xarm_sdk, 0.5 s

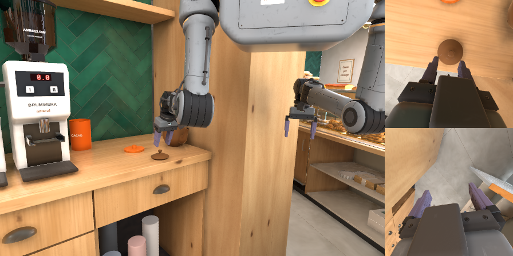R 424 -112 132, 0 0 -100, 0 -100 0, 94. L 272 473 82, 19 29 -94, 84 -55 0, 50. Base. Camera -698 37 346, 94 29 -18, 29 -96 2
right.set_servo_cartesian([424.3, -111.7, 132.1, -180.0, 0.0, 0.0])
right.set_gripper_position(850)
left.set_servo_cartesian([272.3, 473.4, 81.8, 180.0, -20.0, 56.9])
left.set_gripper_position(451)
base.move(0.0, 0.0, 0.0)

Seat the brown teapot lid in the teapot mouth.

right.set_servo_cartesian([424.4, -111.8, 132.1, -180.0, 0.0, 0.0])
left.set_servo_cartesian([289.9, 489.4, 39.5, 180.0, -19.9, 56.1])
left.set_gripper_position(361)
base.move(-0.1, -0.2, 0.0)
